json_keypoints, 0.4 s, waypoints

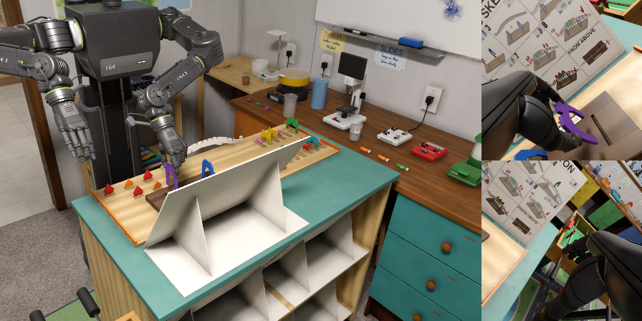R 518 -316 237, 0 0 -100, 100 0 0, 81, tips 13 -10 103, 18 89 104, 3 90 105, -11 90 102, -24 88 86. L 572 -105 126, -1 0 -100, -100 -1 1, 29, tips 13 -11 105, 12 -68 105, 5 -37 60, -8 -34 54, -18 -33 49. Base. Camera 1406 -574 721, -65 57 -51, 64 77 4
{"right": {"points": [517.7, -315.9, 356.7, 467.6, -315.6, 236.6, 568.2, -315.5, 236.7], "thumb": [12.5, -10.4, 103.3], "index": [17.7, 89.0, 104.3], "middle": [3.3, 89.6, 105.3], "ring": [-10.5, 89.9, 102.2], "little": [-23.7, 87.9, 85.8]}, "left": {"points": [573.4, -105.7, 245.7, 547.8, -105.4, 125.9, 596.7, -105.1, 125.5], "thumb": [12.6, -11.0, 104.9], "index": [12.4, -68.3, 105.5], "middle": [4.9, -36.6, 60.4], "ring": [-7.9, -34.2, 53.8], "little": [-18.1, -33.0, 48.6]}, "base": [0.0, 0.0, 0.000]}

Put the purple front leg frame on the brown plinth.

{"right": {"points": [517.8, -315.3, 357.1, 467.7, -315.0, 237.0, 568.3, -314.9, 237.2], "thumb": [12.5, -10.3, 103.3]}, "left": {"points": [572.4, -113.0, 217.9, 555.3, -113.2, 97.9, 589.2, -112.9, 97.9], "thumb": [13.0, -15.2, 104.6], "index": [12.9, -63.9, 105.1], "middle": [4.9, -36.6, 57.3], "ring": [-8.1, -34.2, 50.8], "little": [-18.1, -34.0, 46.5]}, "base": [0.1, -0.2, 0.000]}
